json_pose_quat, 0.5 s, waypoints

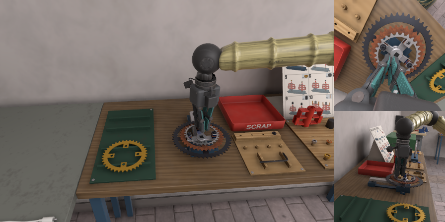R 702 -38 93, 0 0 -100, -15 99 0, 8. Camera 119 229 558, 81 -20 -55, -25 -97 -2
{"arm": {"position": [0.702, -0.038, 0.093], "rotation": [0.001, -0.073, 0.997, -0.001], "gripper": 0.008}}

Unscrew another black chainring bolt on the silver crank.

{"arm": {"position": [0.714, -0.048, 0.092], "rotation": [0.002, -0.556, 0.831, -0.001], "gripper": 0.000}}
